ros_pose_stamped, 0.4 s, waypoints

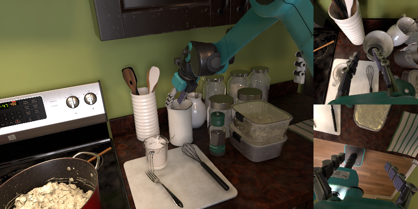R 479 -187 342, 0 0 -100, 0 -100 0, 116. L 807 108 217, 58 11 -81, 26 -97 5, 45. Camera 49 390 554, 89 -24 -39, -30 -95 -9
right_pose: {position: {x: 0.4790, y: -0.1866, z: 0.3420}, orientation: {x: 1.000, y: 0.000, z: -0.001, w: 0.000}}
right_gripper: {position: 0.1160}
left_pose: {position: {x: 0.8067, y: 0.1080, z: 0.2174}, orientation: {x: -0.942, y: -0.131, z: -0.308, w: 0.015}}
left_gripper: {position: 0.0451}

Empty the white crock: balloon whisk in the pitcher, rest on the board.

right_pose: {position: {x: 0.4789, y: -0.1860, z: 0.3421}, orientation: {x: 1.000, y: 0.000, z: 0.000, w: 0.000}}
left_pose: {position: {x: 0.8352, y: 0.1132, z: 0.1769}, orientation: {x: -0.942, y: -0.131, z: -0.308, w: 0.015}}
